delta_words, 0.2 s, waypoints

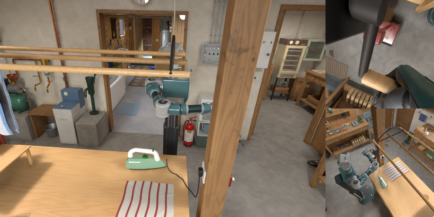R 474 622 963, 88 21 -43, -23 97 2, 0, tips 17 42 124, 20 50 120, 6 36 97, -9 32 90, -18 34 82. Camera 939, 1 42 91, 100 -2 0

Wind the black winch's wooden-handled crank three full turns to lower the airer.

R left 3 up 56 tipaway 1t502521491i500487493m500498499r499499499l500500500
